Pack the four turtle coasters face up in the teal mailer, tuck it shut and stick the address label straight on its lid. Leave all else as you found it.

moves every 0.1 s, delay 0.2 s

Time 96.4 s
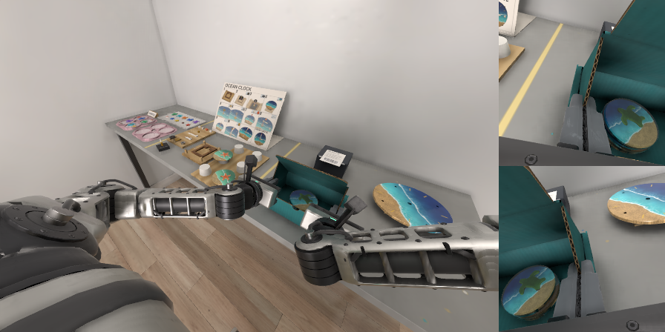C536 R557587323558536573579500438006e585532263 L518588352557535574579500439002e415571312

hold
R499499498
R493497491
R489493485498497500500
R494480483492488501500
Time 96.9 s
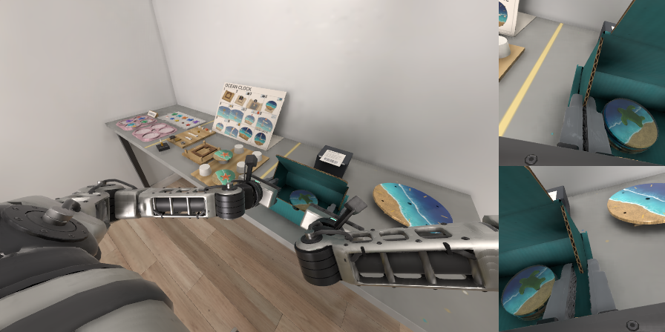C536 R556587322558536573579500438015e584532263 L518588352557536574579500439002e415571312

R502467484486480501500e534453470
R504459487481473500500e541442453
R503456491478470500500e538444441
R500459497479470500500e528454443
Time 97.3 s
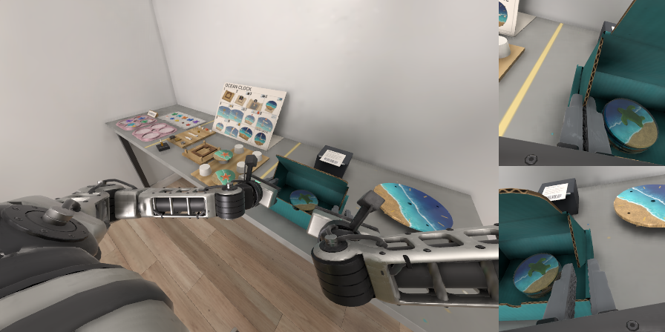C536 R554577315541548578590493457015e596516252 L518588353557536574579500439002e415571312

R498464503480471501540
R496470509481473501540
R494475513483474501540
R493480517483474500520
